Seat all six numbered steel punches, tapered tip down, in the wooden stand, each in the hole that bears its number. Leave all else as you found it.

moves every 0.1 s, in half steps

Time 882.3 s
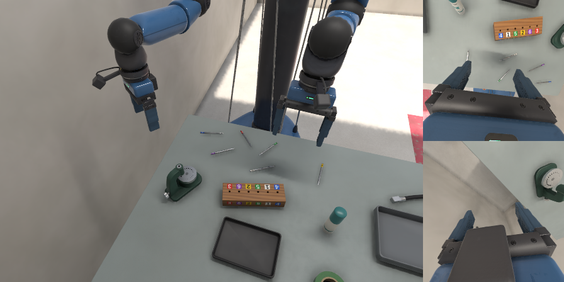C549 R445624379497599487556491418094e481577458 L543619352487596477407496536094e588583433

R500500500500500500460
R510500502499504496460 L510500499498496502500
R529500506501510490460 L526500496495490505500
R550504511501520480500 L546504495491482509500
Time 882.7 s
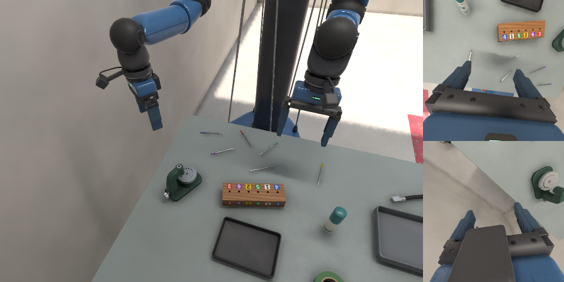C549 R449625379502599487550488414083e481577459 L547619351486595474405495531094e589583435

R569510514503530469460 L565508490486472514500
R584516518507536463460 L579512484483464519500
R592520519508538460465 L584514481481462523500
R592526519512538460500 L581516484481462525500
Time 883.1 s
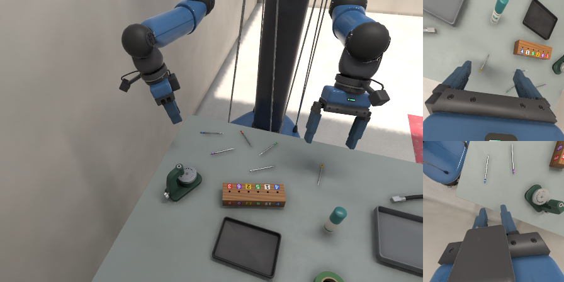C549 R468629384527596489520483404026e484579463 L565622348480588457402481506094e595584447

R592534519516538457500 L571516485483464525500
R581538516516536459500 L553510488487470522500
R565542513517532465500 L535506493489478518500
R546540507516524471500 L519504495492484511500
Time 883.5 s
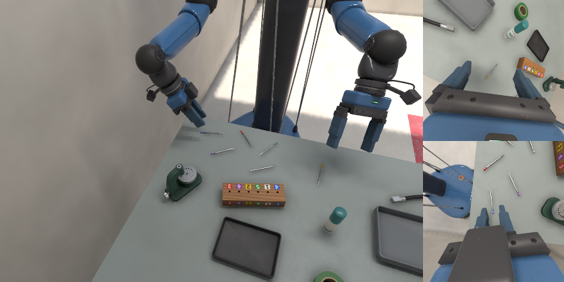C549 R483636387548587490493493400026e486580466 L575624346477581446406467490094e595583457

R527538504511516480500 L510502497495490507500
R510528501506510489500 L504502499499496504500
R504516499
R502508500
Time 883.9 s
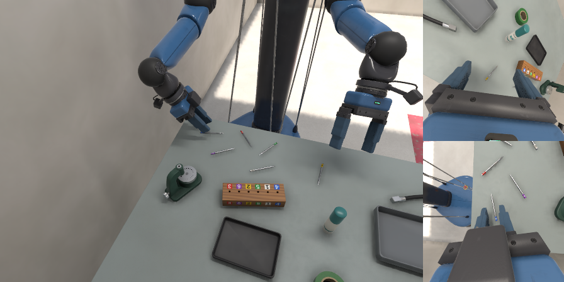C549 R487643387556583491485500401026e485579464 L576625345477579443408463486094e595583458

R500504502500500500500
hold
R500500500
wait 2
R500502500
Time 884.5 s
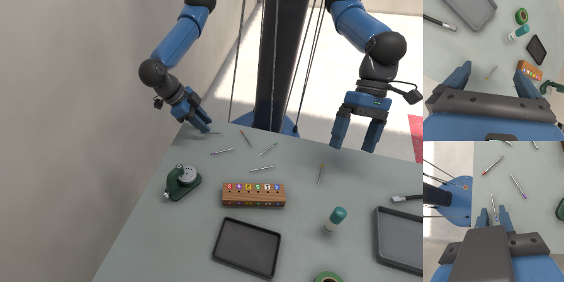C549 R487643387556583491485500401026e485579464 L576625345477579443408463486094e595583458

R500516500500496500500
R500532500500492500500
R500528498
R500514498
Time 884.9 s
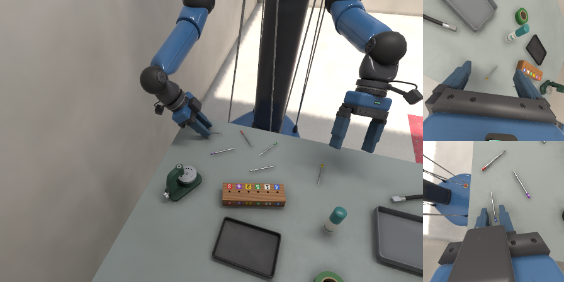C549 R487648387556582494488500401026e484578462 L576624345477579443408463486094e595583458

hold
R500502502500500500474
hold
hold
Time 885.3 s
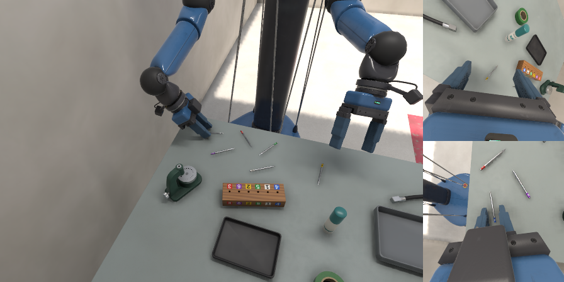C549 R487649387556582493488500401022e484578461 L576624345477579443408463486094e595583458

hold
hold
hold
hold
hold
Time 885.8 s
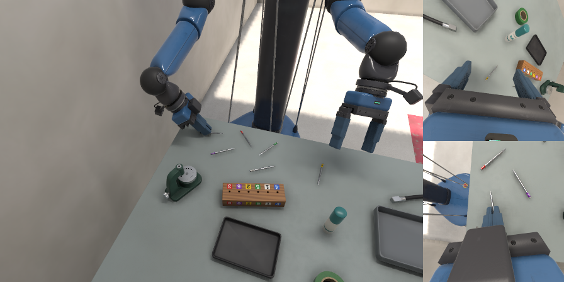C549 R487649387556582493488500401003e484578462 L576624345477579443408463486094e595583458

R502488498494496501500
R505474495484490504500
R514462484470482513500
R524454472458476518500
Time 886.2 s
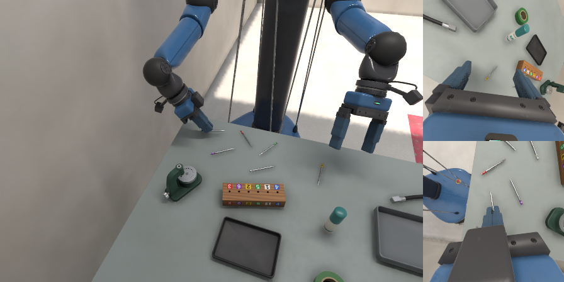C549 R488644385553584487496487401003e486580466 L576625345477579443408463486094e595583458

R536454458451470522500
R546460443447466526500
R553466434448466532500
R556470429450466534500
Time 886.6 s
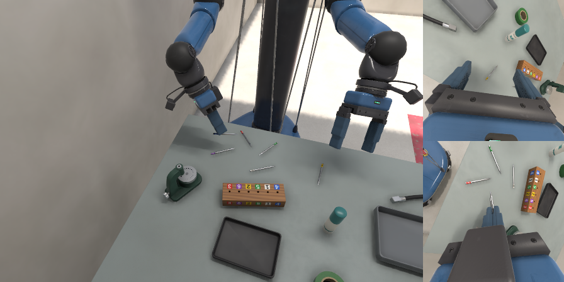C549 R500634371540584463531450419003e492582471 L576624345477579443408463486094e595583458

R558474427453468535500
R560474424455470539500
R560476424458470543500
R558480427460470544500
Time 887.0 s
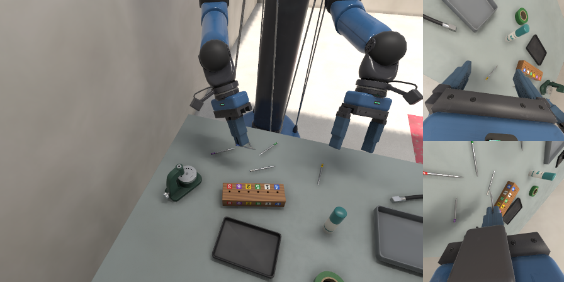C549 R513629355525579444565443449003e496581468 L576624345477579443408463486094e595583458

R558484425463472548500
R556486425465474552500
R552488430468474553500
R549492434470476555500
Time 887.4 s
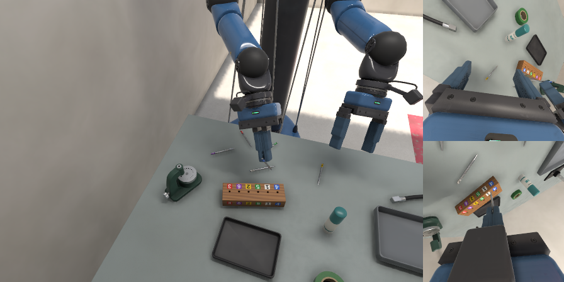C549 R525626339509569428591465479003e502579460 L576625345477579443408463486094e595583458

R538498446473480552500
R528502457479482548500
R518506471485488537500
R510508482490492526500
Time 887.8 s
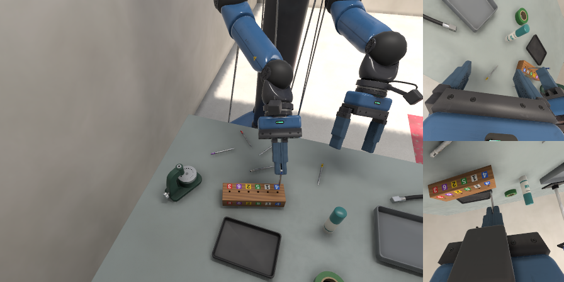C549 R531626331498559420599492492003e508575452 L576625345477579443408463486094e595583458

R503508491494496515500
R499504494497498507500
R498502498
hold
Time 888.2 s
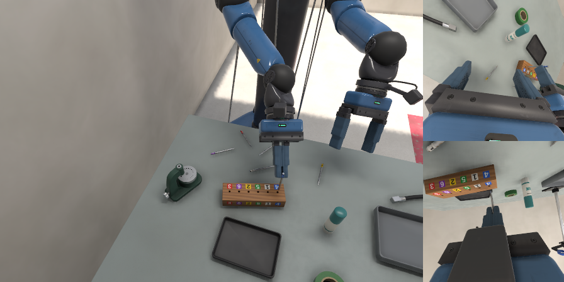C549 R531628329496557418600500495003e509574451 L576625345477579443408463486094e595583458

hold
R500500500
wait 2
R498508500
R498514502
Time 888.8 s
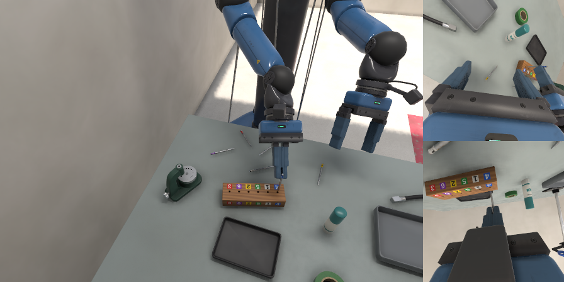C549 R531629329496557418600500495003e509574451 L576625345477579443408463486094e595583458

R500514502
R500514500
R500514500
R500516500
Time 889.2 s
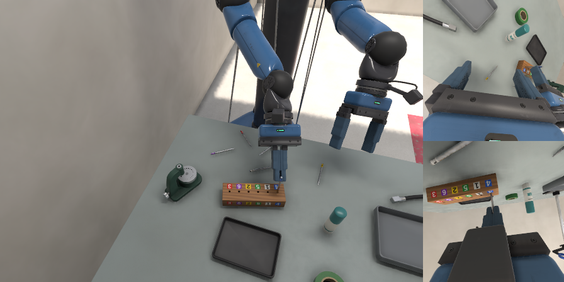C549 R531632329496557418600499495003e510573450 L576625345477579443408463486094e595583458

R500518500
R500522500
R500520500
R500514500
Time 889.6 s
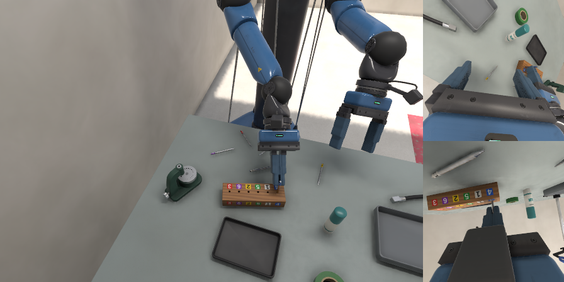C549 R531637329496557418600499495003e510572447 L576625345477579443408463486094e595583458

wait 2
R500500502
hold
R500500500500500500510
hold
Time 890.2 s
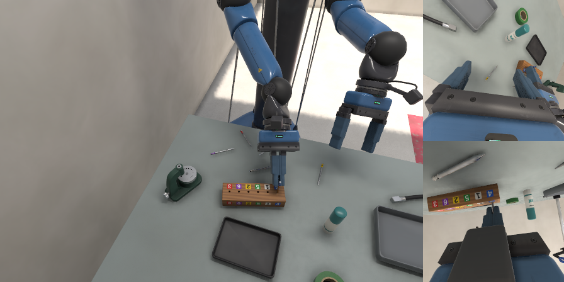C549 R531637329496557418600499495006e511572447 L576624345477579443408463486094e595583458

hold
hold
hold
hold
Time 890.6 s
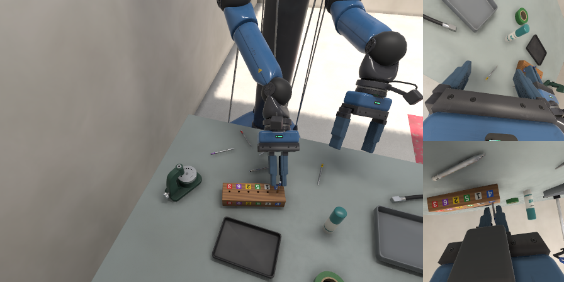C549 R531637329496557418600499495013e511572447 L576625345477579443408463486094e595583458

hold
hold
R499492506
R500482516
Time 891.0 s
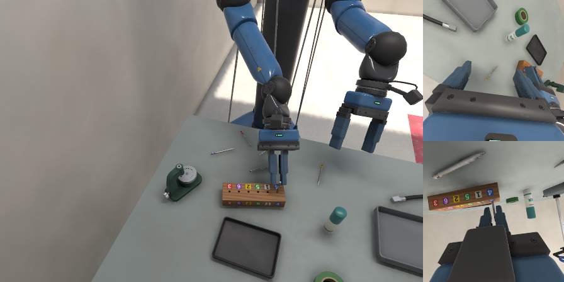C549 R531636330496557418600499495013e510572448 L576625345477579443408463486094e595583458

R502474530502500502500
R502464542506500501527
R502460556508500499500
R504464568510500499500
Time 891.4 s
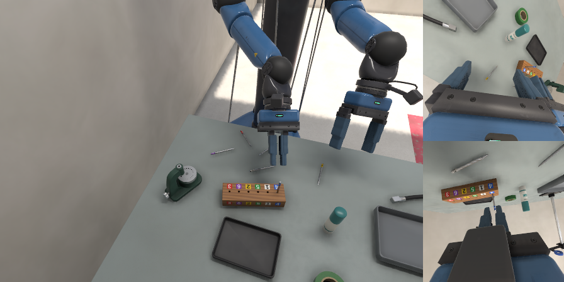C549 R532628341496561421600499495016e507578460 L576625345477579443408463486094e595583458

R505472574512500500500
R504478570514500500500
R503484558512500500500
R502492542510500501500
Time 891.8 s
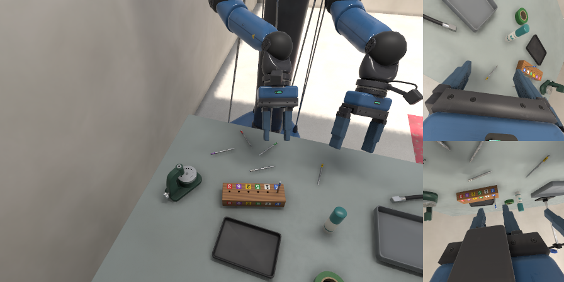C549 R532624355496568427600500495040e504582471 L576624345477579443408463486094e595583458

R502496524508502499500
R502498512506502499500
hold
hold
hold
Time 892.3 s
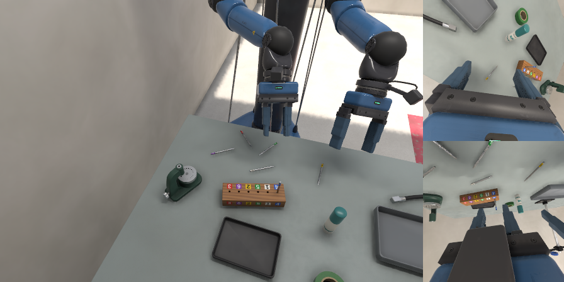C549 R533623358496570429600500494040e504582473 L576625345477579443408463486094e595583458

R493500507501508490486
R488500514502520475500
R485502518502534461500
R481506523503544451500
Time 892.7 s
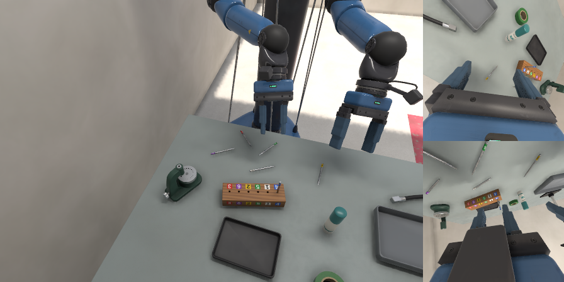C549 R530624360498572430596483479032e502583475 L576625345477579443408463486094e595583458

R482508527506552443500
R480510529507556438500
R480510529507558438500
R480512529507560440500
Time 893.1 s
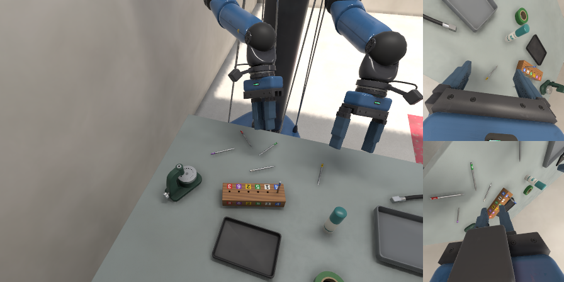C549 R527625366503575434568450447026e499583481 L576625345477579443408463486094e595583458

R478514530509560440500
R478516532511560440500
R480516529512560442500
R482516529514562441500
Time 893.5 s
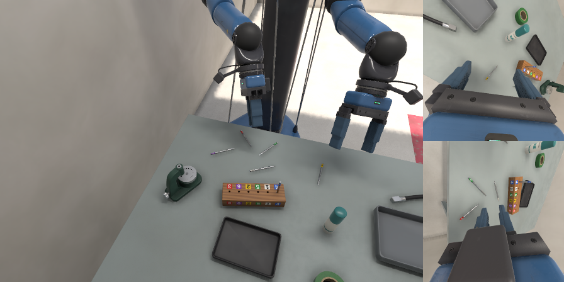C549 R521629373509578437501437422026e497584488 L576625345477579443408463486094e595583458

R482518529516562443500
R481520525516562445500
R483524523516562445500
R485526520518562447500
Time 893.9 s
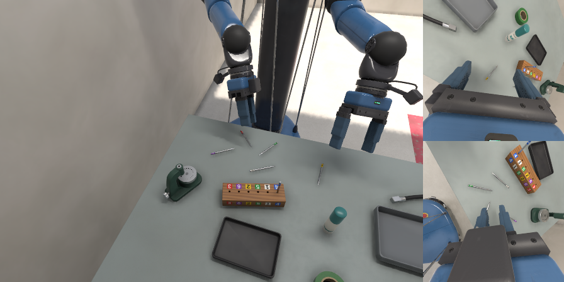C549 R517634379514580442441460430026e496584492 L576625345477579443408463486094e595583458

R488528516517558451500
R494528511516552457500
R495528507513542468500
R498524502511530476500
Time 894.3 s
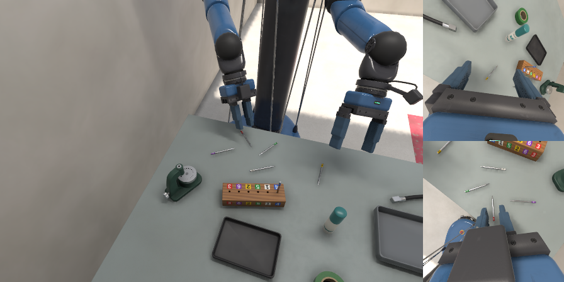C549 R515640382518582445410492458026e496584493 L576624345477579443408463486094e595583458

R500520500506518485500
R500512498503508493500
R500506500
R500502500500500500500
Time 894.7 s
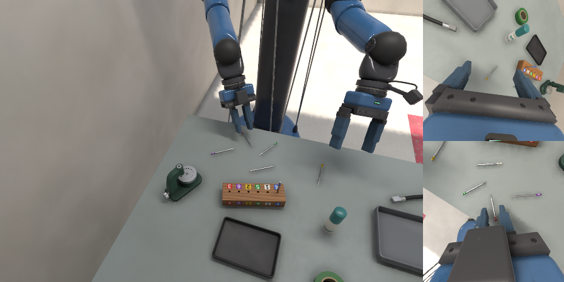C549 R515643381520582446406500466026e496584492 L576625345477579443408463486094e595583458

R500500500
hold
hold
R502516500500498500500
R502532500
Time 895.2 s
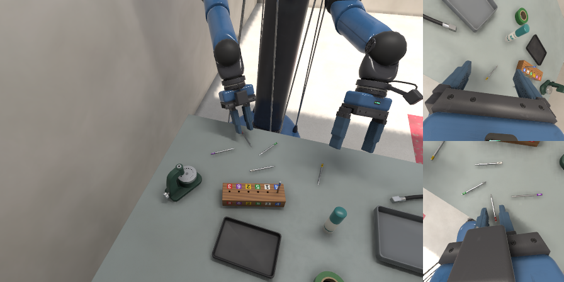C549 R516645381520582447406500465026e496584491 L576624345477579443408463486094e595583458

R500528498498498500500
R500514498
R500506500
R502502502500500500474
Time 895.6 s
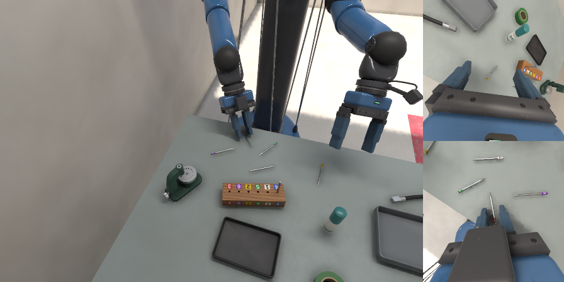C549 R516649381520582446406500465026e496584491 L576624345477579443408463486094e595583458

hold
hold
hold
hold
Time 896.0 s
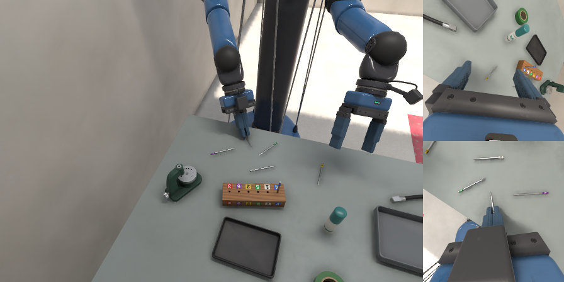C549 R516649381520582446406500465003e496584491 L576624345477579443408463486094e595583458

hold
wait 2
R498488498501510494500
R497472494504524485500
R496462486504540473500
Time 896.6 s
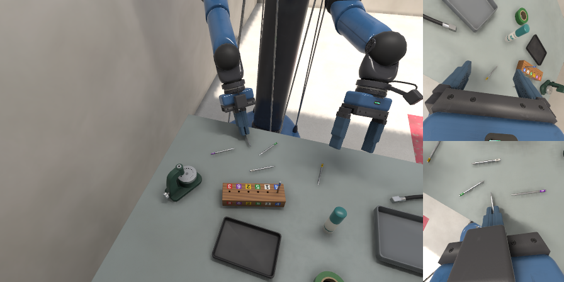C549 R515646381520581445404506473003e496584491 L576625345477579443408463486094e595583458

R493460479506554461500
R489462469507562452500
R488464459507566450500
R485468454508568448500
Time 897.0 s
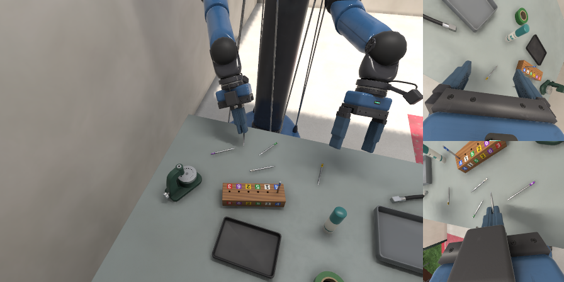C549 R513637374521577440410539519003e496584489 L576624345477579443408463486094e595583458

R482472450508568444500
R482476446508566444500
R482476444508564444500
R482478444508564442500
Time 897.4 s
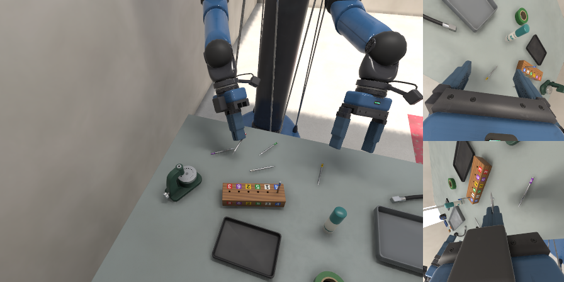C549 R510632362521573434454566559003e496583480 L576625345477579443408463486094e595583458

R479480442507564440500
R479482442509562438500
R481484442509560438500
R481484442509560438500
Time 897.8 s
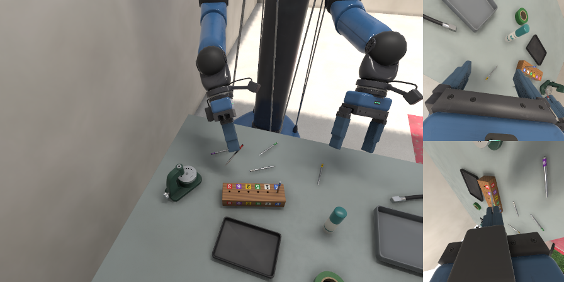C549 R505628349521567429520568571003e495582470 L576625345477579443408463486094e595583458

R484486446509558436500
R484490450508558434500
R485494452506556434500
R490498459507550438500
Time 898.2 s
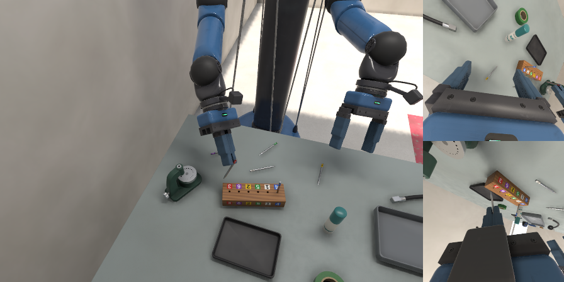C549 R502626337521562424576538552003e494579461 L576625345477579443408463486094e595583458

R493502467508544444500
R496504476506536457500
R498506486503526469500
R501508492501516480500
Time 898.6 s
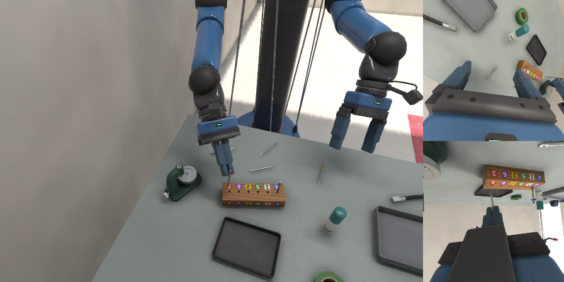C549 R501627332521558421595508531003e494577456 L576625345477579443408463486094e595583458

R501506496500508488500
hold
R500500500
hold
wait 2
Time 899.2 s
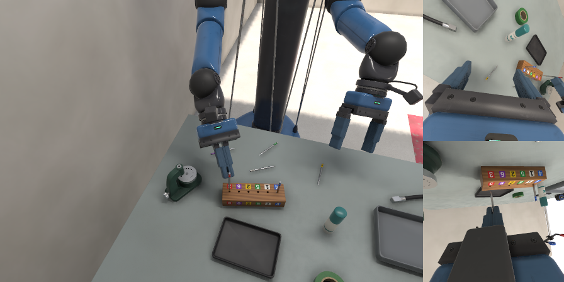C549 R501628331521557420597500526003e494577455 L576625345477579443408463486094e595583458

R500502500502500500500
R500506502
R500508502502500500500
R500510502
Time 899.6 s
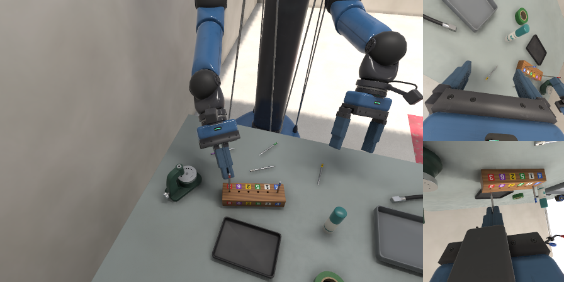C549 R501629331521558421597500526003e494577455 L576625345477579443408463486094e595583458

R500510500
R500512500
R500514500
R500518502
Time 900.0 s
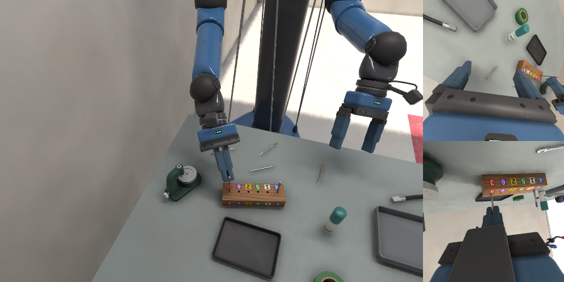C549 R501632331521558421597500526003e494576454 L576625345477579443408463486094e595583458

R500520502
R498520500
R500518500
R500512500
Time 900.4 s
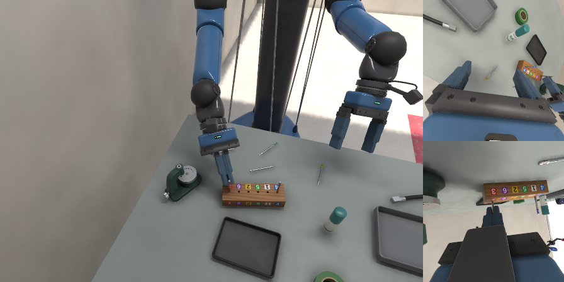C549 R501637331521558421597500526003e494576452 L576625345477579443408463486094e595583458

R500506500
hold
R500500502
hold
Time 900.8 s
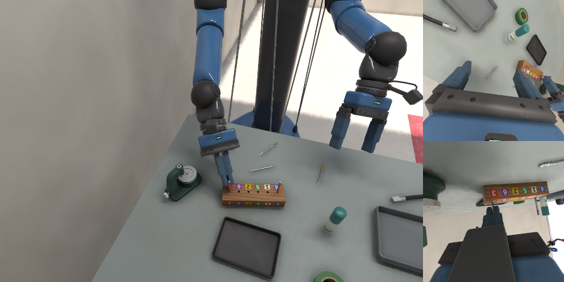C549 R501637331521558421597500526003e494575452 L576625345477579443408463486094e595583458

hold
hold
R500500500500500500510
hold
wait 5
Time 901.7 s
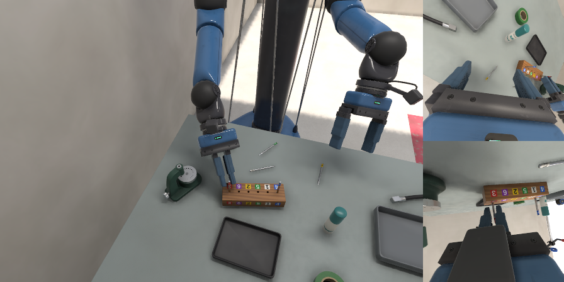C549 R501637331521558421597500526013e494575452 L576625345477579443408463486094e595583458

hold
hold
hold
hold
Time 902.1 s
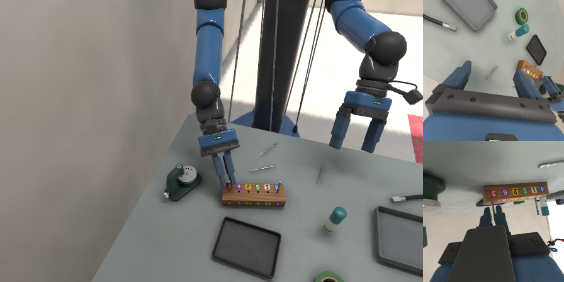C549 R501637331521558421597500526013e494575452 L576625345477579443408463486094e595583458

R499490508502498502500
R498480516505492503500
R500470524508480511500
R504464530513470516513
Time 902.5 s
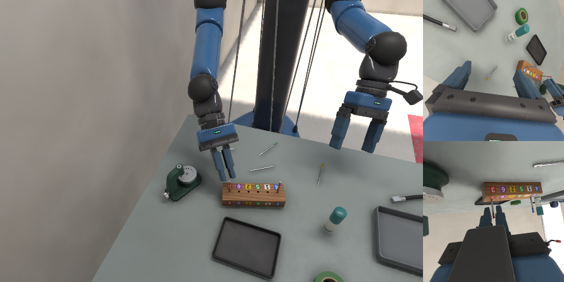C549 R501633334524562425594503533013e493577455 L576625345477579443408463486094e595583458

R515464530515460520500
R525468531517452522500
R530472528517448520500
R536474523517448518500
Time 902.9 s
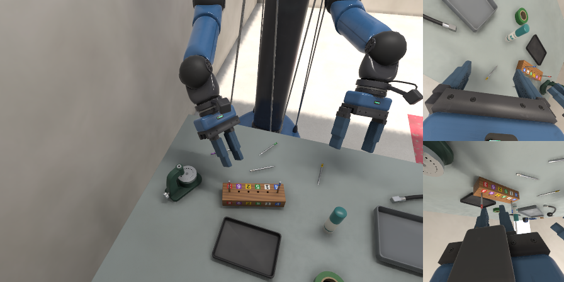C549 R505626341536574444576511564026e492576453 L576624345477579443408463486094e595583458

R540478522516446514500
R540478522514442512500
R540480522513442508500
R541482520513442506500
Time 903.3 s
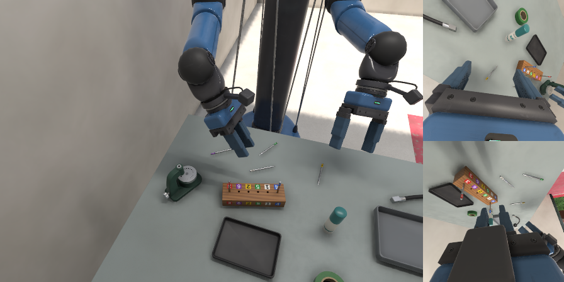C549 R514622346547583470542509590026e493571443 L576625345477579443408463486094e595583458

R539484516510442502500
R535486515510442501500
R526488512508448499500
R520492509507456495500
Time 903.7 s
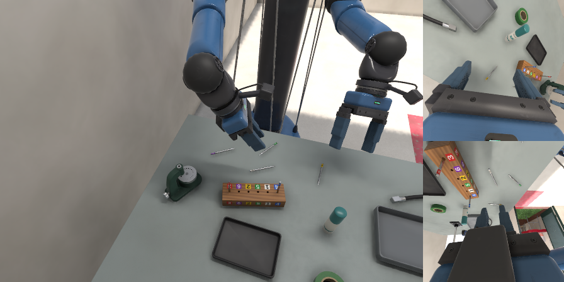C549 R521619349552585495505503600026e494561430 L576625345477579443408463486094e595583458

R511496506505468495500
R506496501504480497500
R502498502502488498500
R500498502500494498500
